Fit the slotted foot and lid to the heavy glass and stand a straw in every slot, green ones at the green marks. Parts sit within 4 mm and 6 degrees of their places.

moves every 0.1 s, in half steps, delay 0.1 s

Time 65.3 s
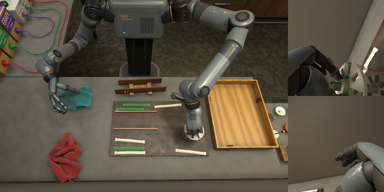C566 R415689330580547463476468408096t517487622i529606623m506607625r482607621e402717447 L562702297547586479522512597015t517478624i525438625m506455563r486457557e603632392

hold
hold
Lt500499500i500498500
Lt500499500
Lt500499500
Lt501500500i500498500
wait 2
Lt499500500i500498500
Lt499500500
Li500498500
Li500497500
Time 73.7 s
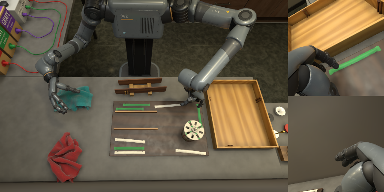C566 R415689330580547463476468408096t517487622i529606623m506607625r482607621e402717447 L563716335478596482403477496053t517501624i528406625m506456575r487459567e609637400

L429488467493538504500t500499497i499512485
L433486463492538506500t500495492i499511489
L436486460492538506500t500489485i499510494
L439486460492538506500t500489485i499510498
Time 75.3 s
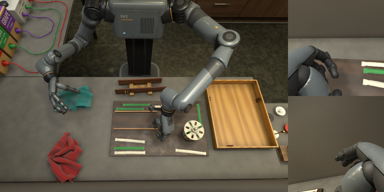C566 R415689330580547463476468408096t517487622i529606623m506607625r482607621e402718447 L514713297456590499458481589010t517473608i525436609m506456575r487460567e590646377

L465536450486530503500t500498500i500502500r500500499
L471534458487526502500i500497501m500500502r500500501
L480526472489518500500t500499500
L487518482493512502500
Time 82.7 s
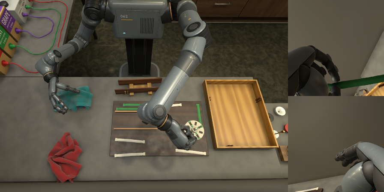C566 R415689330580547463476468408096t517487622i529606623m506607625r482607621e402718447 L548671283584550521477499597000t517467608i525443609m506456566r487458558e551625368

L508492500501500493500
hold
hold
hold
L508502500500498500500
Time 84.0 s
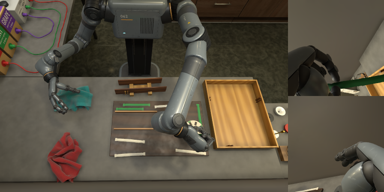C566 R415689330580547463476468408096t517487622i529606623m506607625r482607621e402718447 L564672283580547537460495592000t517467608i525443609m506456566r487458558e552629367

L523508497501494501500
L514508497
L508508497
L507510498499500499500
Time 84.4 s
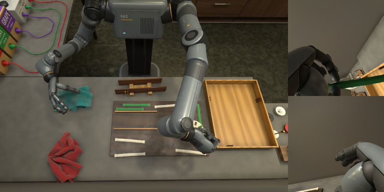C566 R415689330580547463476468408096t517487622i529606623m506607625r482607621e402718447 L569673282578548541457494590000t517467608i525443609m506456566r487458558e551632366

L506510500
L500508503499500499500
L497506506496500499500
L496504507496500499500
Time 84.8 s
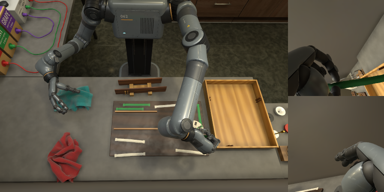C566 R415689330580547463476468408096t517487622i529606623m506607625r482607621e402718447 L569675282578547540456495590000t517467608i525443609m506456566r487458558e552633366

L497502506497500497500
L497500503499500499500
hold
hold
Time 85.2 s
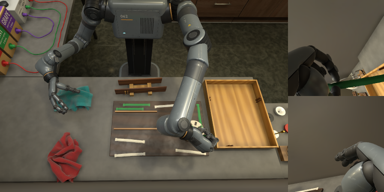C566 R415689330580547463476468408096t517487622i529606623m506607625r482607621e402718447 L569676283579547539457498590000t517467608i525443609m506456566r487458558e553632366

hold
L500506503499500499500
L499514507496500499500
L496524510496500499500
L495532511496500499500
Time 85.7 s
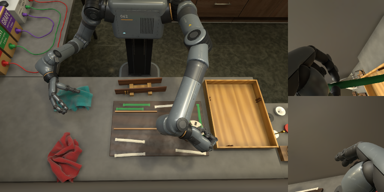C566 R415689330580546463476468408096t517487622i529606623m506607625r482607621e402718447 L568678284579548538457500590000t517467608i525443609m506456566r487458558e554632366

L496540510497500500500
L499542507500500503500
L500540506
L497534506
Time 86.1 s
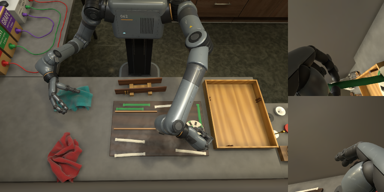C566 R415689330580546463476468408096t517487622i529606623m506607625r482607621e402718447 L568686286579549538457500590000t517467608i525443609m506456566r487458558e556633366

L497526506499500499500
L497516506496500496500
L497512506496500496500
L497510503497500497500
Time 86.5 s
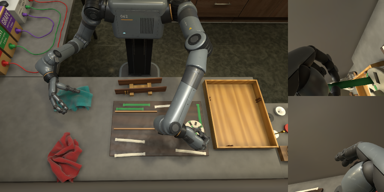C566 R415689330580547463476468408096t517487622i529606623m506607625r482607621e402718447 L567691287580548537457503590000t517467608i525443609m506456566r487458558e556636365

L499508501
L499506501
hold
hold
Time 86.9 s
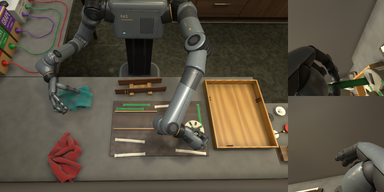C566 R415689330580547463476468408096t517487622i529606623m506607625r482607621e402718447 L567693287580548537457504590000t517467608i525443609m506456566r487458558e556636365

hold
Lt501497499i500502499
Lt501500500i500501500
Lt500501500i500499500
Lt500502500i500498500
Lt499503500i500497500
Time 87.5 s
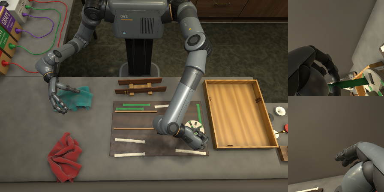C566 R415689330580547463476468408096t517487622i529606623m506607625r482607621e402718447 L567693287580548537457504590001t517467608i525443609m506456566r487458558e556636365

Lt500506500i501493500m500500503r500501503
Lt500503500m500500506r500501505
Lm500500506r500501505
Lm500500506r500501505
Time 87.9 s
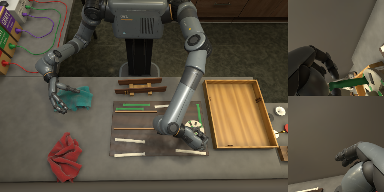C566 R415689330580547463476468408096t517487622i529606623m506607625r482607621e402718447 L567693287580548537457504590008t517472608i525437609m506456568r487459560e556636365

Lr500501504
hold
Lm500500501
hold
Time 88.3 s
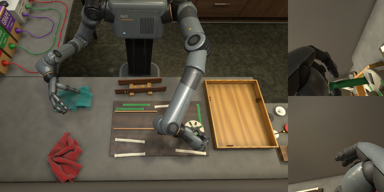C566 R415689330580547463476468408096t517487622i529606623m506607625r482607621e402718447 L567693287580548537457504590009t517471608i526436609m506456575r487460566e556636365

hold
L501498499
L501494499
L503488497
L503482494
L504478490
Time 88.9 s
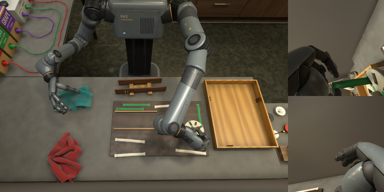C566 R415689330580547463476468408096t517487622i529606623m506607625r482607621e402718447 L567691287580548537457504590009t517471608i526436609m506456575r487460566e556636365

L505474489
L507470493499500504500
L508468500496502510500
L510470510492504514500
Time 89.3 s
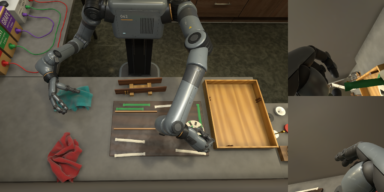C566 R415689330580546463476468408096t517487622i529606624m506607625r482607621e402718447 L568685285579550536457503590009t517471608i526436609m506456575r487460566e555634366

L513472518488506521500
L512478528486506529500
L512484534486506531500
L512492539488506533500
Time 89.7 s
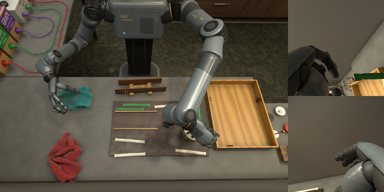C566 R415689330580546463476468408096t517487622i529606623m506607625r482607621e402718447 L570681289570565528460504592009t517471608i526436609m506456575r487460566e568625371

L509500542488506536500
L506506545488504536500
L505512547491504536500
L502520549492502537500
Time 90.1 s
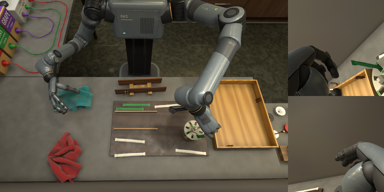C566 R415689330580546463476468408096t517487622i529606623m506607625r482607621e402718447 L571682298552583518463503593009t517471608i526436609m506456575r487460566e586620382

L498530554492502537500
L498538557494502535500
L497544558494504535500
L494548561495504537500
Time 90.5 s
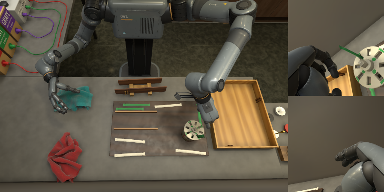C566 R415689330580546463476468408096t517487622i529606623m506607625r482607621e402718447 L570689309529595512465499594009t517471608i526436609m506456575r487460566e600622394

L493554562495502537500
L490556562495502537500
L488558564495502537500
L487560565494502538500
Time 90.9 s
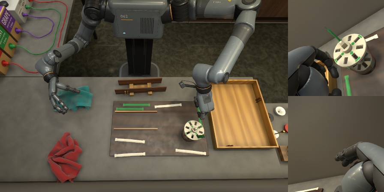C566 R415689330580546463476468408096t517487622i529606623m506607625r482607621e402718447 L567700323503600508469494595009t517471608i526436609m506456575r487460566e611626409

L488560564492504537500
L488560564492504537500
L488558561491504536500
L490552557491502533500
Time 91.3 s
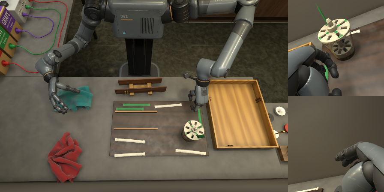C566 R415689330580546463476468408096t517487622i529606623m506607625r482607621e402718447 L564711334479598503472491596009t517471608i526436609m506456575r487460566e617630424

L492542548491502530500
L494532538492502523500
L495520526493502516500
L496510513497502509500
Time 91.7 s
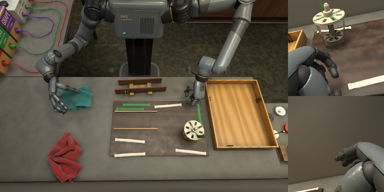C566 R415689330580547463476468408096t517487622i529606623m506607625r482607621e402718447 L561721345457590497476492597009t517471608i526436609m506456575r487460566e618631434

L499504504
hold
L500500500
hold
L497502500
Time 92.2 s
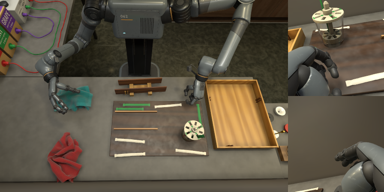C566 R415689330580547463476468408096t517487622i529606623m506607625r482607621e402718447 L561722346455589496477492597009t517471608i526436609m506456575r487460566e618632435

L493506496
L484512490
L477518486
L471522484
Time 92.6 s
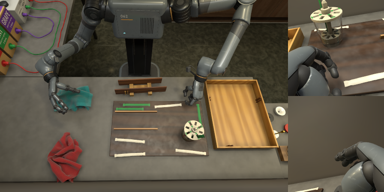C566 R415689330580547463476468408096t517487622i529606624m506607625r482607621e402718447 L559723346455589496477492597009t517471608i526436609m506456575r487460566e618632432

L467526479499500501500e493504441
L469528481
L474528486
L483526492
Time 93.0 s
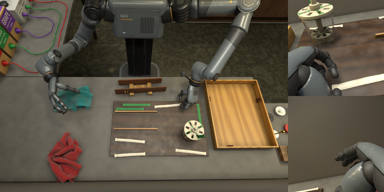C566 R415689330580547463476468408096t517487622i529606623m506607625r482607621e402717447 L552728342454589496477493597009t517471608i526436609m506456575r487460566e617633421

L493520496
L499516499
L500510500
L500506500
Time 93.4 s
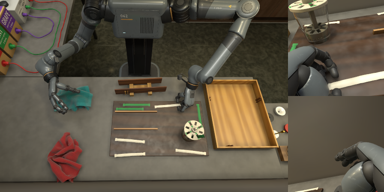C566 R415689330580547463476468408096t517487622i529606623m506607625r482607621e402717447 L550733341454589496477492597009t517471608i526436609m506456575r487460566e616635416

L500504500501500499500
hold
hold
hold
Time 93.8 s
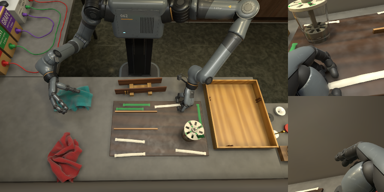C566 R415689330580546463476468408096t517487622i529606623m506607625r482607621e402717447 L550733341455589496477492597009t518471607i526436609m506456575r487460566e616635416

L501502499t500496501i500505500
L501498499
Li500505500
L500500500i500505500
Li500505500
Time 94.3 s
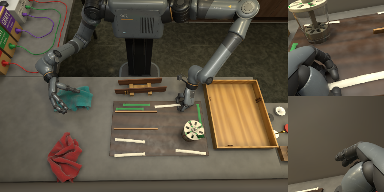C566 R415689330580546463476468408096t517487622i529606623m506607625r482607621e402717447 L550733340455589497477492597004t518468608i525440609m506456575r487460566e616635416

Lt500498500i500505500
Lt500497500
Lt500499499i500502498
Lt500497498i500504497m500500497r500500498
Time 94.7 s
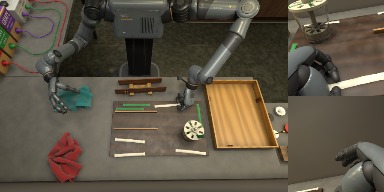C566 R415689330580546463476468408096t517487622i529606623m506607625r482607621e402717447 L550733341455589496477492597001t518468608i525444610m506456575r487460566e616635416

Lr500500497
Lt500496499m500500497
Lt500497499i500503499m500500497r500500497
Lm500500497
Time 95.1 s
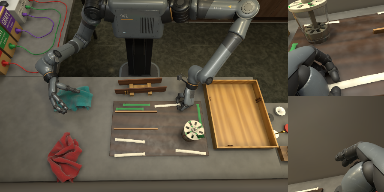C566 R415689330580547463476468408096t517487622i529606623m506607625r482607621e402717447 L550733341455589497477492597001t517468608i525444609m506456572r487460564e616635416

L500498500r500499498
L500494500i500504498
L500484497499502499500
L499474496499502496500
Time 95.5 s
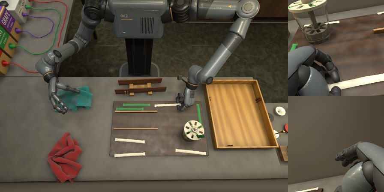C566 R415689330580547463476468408096t517487622i529606623m506607625r482607621e402717447 L550733341455589497477492597001t517468608i525444610m506456569r487459561e616635416

L497462489500504489500
L495450479500504483500
L492440470500506475500
L490434465498510468500
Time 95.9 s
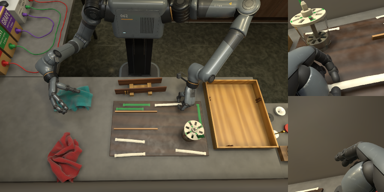C566 R415689330580547463476468408096t517487622i529606623m506607625r482607621e402717447 L550727339460592497479494598001t517468608i525445609m506456569r487459561e616633417

L489432462498512465500
L489432459498510465500e478476462
L489434459498510465500e474472458
L489438459497510463500
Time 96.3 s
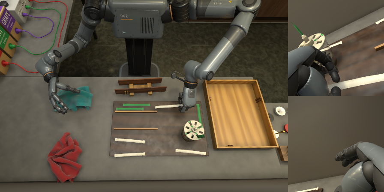C566 R415689330580547463476468408096t517487622i529606623m506607625r482607621e402717447 L549711330486599497486501599001t517468608i525445609m506456569r487459561e613629412

L491442461497510463500
L491444461498512462500
L489448462498512462500
L488448461497510463500
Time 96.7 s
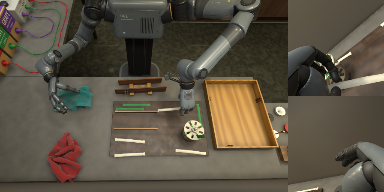C566 R415689330580547463476468408096t517487622i529606623m506607625r482607621e402717447 L548699322513599495495505600001t517468608i525445609m506456569r487459561e607623402

L489450459497510463500
L491454461498510465500
L491458463498510465500
L492460462497510463500
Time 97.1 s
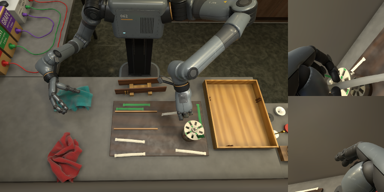C566 R415689330580547463476468408096t517487622i529606623m506607625r482607621e402717447 L547688313538592492504507600001t517468608i525445609m506456569r487459561e598619393

L492464462498510462500
L491466461498512462500
L489468462497512463500
L492470462497510463500
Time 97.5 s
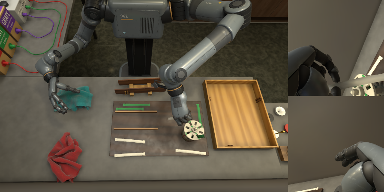C566 R415689330580547463476468408096t517487622i529606623m506607625r482607621e402717447 L546679304561578486514506599001t517468608i525445609m506456569r487459561e589616386

L494474463497510463500t502496499
L494476463498510465500
L494480466498510468500t501496499m500500499
L494484472497510472500
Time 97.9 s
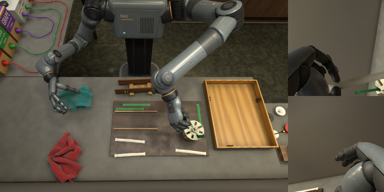C566 R415689330580547463476468408096t517487622i529606623m506607625r482607621e402717447 L545673296578559480523503597001t518468608i525445609m506456569r487459561e579614381

L497490480497506480500
L498492487498504487500t501497498
Lm500500501
hold
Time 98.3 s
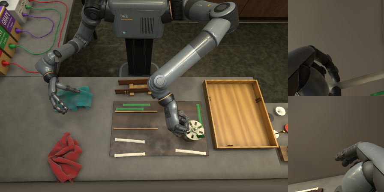C566 R415689330580547463476468408096t517487622i529606623m506607625r482607621e402717447 L544670291586545475528501596001t518468608i525445609m506456568r487459561e574613379

hold
L507502496501500499500
L514502491503500497500
L524504484506498497500
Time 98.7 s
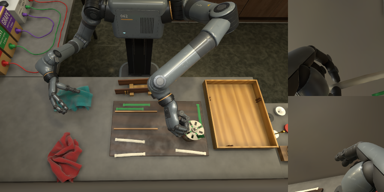C566 R415689330580546463476468408096t517487622i529606623m506607625r482607621e402717447 L545670291586544474528500596001t518468608i525445609m506456569r487459561e574613379

L529504478507498496500
L532506475508498494500
L532506475508498494500
L531506477507498496500
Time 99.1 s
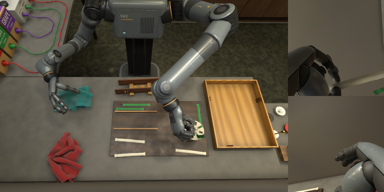C566 R415689330580547463476468408096t517487622i529606623m506607625r482607621e402717447 L550671286588543478527495596001t518468608i525445609m506456569r487459561e574615378

L528506480506498497500
L521506484504498499500
L511508488503500497500
L504510493
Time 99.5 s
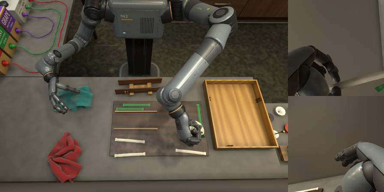C566 R415689330580547463476468408096t517487622i529606623m506607625r482607621e402717447 L556672282589541481525489596001t518468608i525445609m506456569r487459561e574617377

L503508494500500500500
L504508496
L504508499499500501500
L503508503496500501500
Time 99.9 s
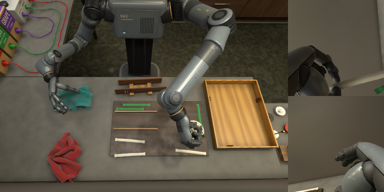C566 R415689330580546463476468408096t517487622i529606624m506607625r482607621e402717447 L557674281589541482525489596001t518468608i525445609m506456569r487459561e574618376

L502506507496500501500
L502502510496500501500
L502500507
hold
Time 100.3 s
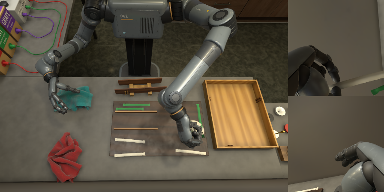C566 R415689330580546463476468408096t517487622i529606623m506607625r482607621e402717447 L557675282589541480525492596001t518468608i525445609m506456569r487459561e575618376

hold
hold
L500506503497500500500
L502514507
L503526511496500501500
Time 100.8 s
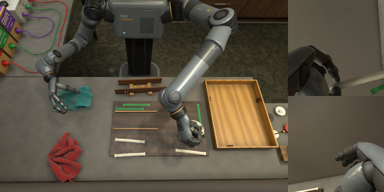C566 R415689330580547463476468408096t517487622i529606623m506607625r482607621e402717447 L557676282589541480525493596001t518468608i525445609m506456569r487459561e575618377

L503534511
L502540510500500503500
L502542507
L503540506501500501500
